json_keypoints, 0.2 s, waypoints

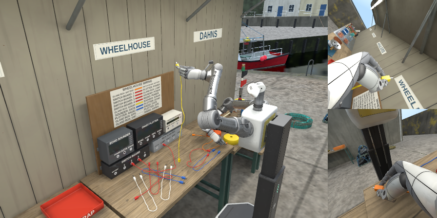R 362 -157 37, -49 -56 -67, -75 66 0, 3, tips 16 36 134, 18 61 135, 7 49 68, -11 46 60. L 436 431 849, 98 1 21, 1 -100 0, 1, tips 17 -38 133, 18 -63 135, 7 -48 67, -11 -46 60. Base. Camera -483 1583 1168, 63 -68 -38, -74 -67 -3
{"right": {"points": [421.1, -90.3, 116.8, 370.4, -164.9, 36.8, 353.2, -149.7, 36.9], "thumb": [16.2, 36.0, 133.6], "index": [17.8, 61.4, 134.7], "middle": [6.6, 48.9, 67.5], "ring": [-10.8, 46.5, 60.2]}, "left": {"points": [318.8, 429.4, 824.1, 436.3, 420.7, 849.2, 436.0, 441.5, 849.1], "thumb": [16.6, -38.5, 133.3], "index": [18.2, -62.6, 134.6], "middle": [7.2, -48.4, 67.4], "ring": [-10.9, -46.4, 60.2]}, "base": [0.0, 0.0, 0.000]}

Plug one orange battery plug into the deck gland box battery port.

{"right": {"points": [420.7, -89.9, 116.7, 369.9, -164.0, 36.6, 354.7, -151.0, 36.7], "thumb": [16.4, 53.2, 127.4], "index": [20.4, 44.5, 127.7], "middle": [6.6, 48.9, 67.8], "ring": [-10.8, 46.5, 60.3]}, "left": {"points": [318.6, 441.8, 823.8, 436.0, 432.2, 849.1, 435.9, 452.4, 849.0], "thumb": [17.6, -75.5, 114.3], "index": [24.4, -25.4, 113.5], "ring": [-10.8, -45.8, 60.3]}, "base": [-0.5, 0.1, 0.000]}
